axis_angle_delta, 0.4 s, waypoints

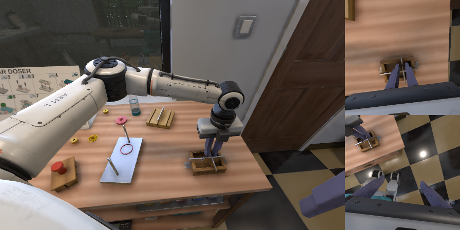R 305 -215 232, 0 0 -100, 0 -100 0, 128. L 477 23 49, 0 0 -100, 50 -87 0, 20. Base. Head 24 41. Camera 147 35 498, 69 31 -66, 41 -91 0

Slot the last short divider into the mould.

right position: 0.0 0.0 0.0
left position: 2.0 3.8 4.6; rotation: 0.17 0.04 -0.98 2.4; gripper: 2.3
base: 0.0 0.0 0.0
